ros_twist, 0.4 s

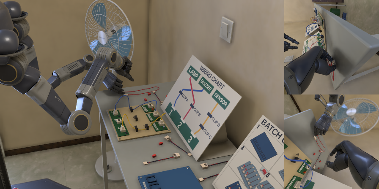R 559 45 169, 67 -1 -74, 1 100 0, 10, tips 15 29 125, 15 65 125, 7 43 75, -10 40 66, -21 39 60. L 556 207 12, 79 -2 -61, 3 100 0, 2, tips 15 -35 124, 15 -60 126, 7 -44 67, -10 -40 60, -21 -40 54. Base. Camera 210 -1248 814, 26 84 -48, 96 -30 1

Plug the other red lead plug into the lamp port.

right_twist: {linear: {x: 0.002, y: 0.094, z: -0.047}, angular: {x: 0.00, y: 0.00, z: 0.00}}
right_gripper: {position: 0.010}
right_thumb: {thumb_x: 0.000, thumb_y: 0.000, thumb_z: 0.000}
right_index: {index_x: 0.000, index_y: 0.000, index_z: 0.000}
right_middle: {middle_x: 0.000, middle_y: 0.000, middle_z: 0.000}
right_ring: {ring_x: 0.000, ring_y: 0.000, ring_z: 0.000}
right_little: {little_x: 0.000, little_y: 0.000, little_z: 0.000}
left_twist: {linear: {x: 0.011, y: 0.091, z: 0.051}, angular: {x: 0.00, y: 0.08, z: 0.04}}
left_gripper: {position: 0.000}
left_thumb: {thumb_x: 0.000, thumb_y: 0.015, thumb_z: 0.003}
left_index: {index_x: -0.003, index_y: -0.012, index_z: 0.005}
left_middle: {middle_x: 0.000, middle_y: 0.000, middle_z: -0.007}
left_ring: {ring_x: 0.000, ring_y: -0.002, ring_z: -0.004}
left_little: {little_x: -0.001, little_y: -0.003, little_z: -0.005}
cmd_vel: {linear: {x: 0.000, y: 0.000}, angular: {z: 0.000}}
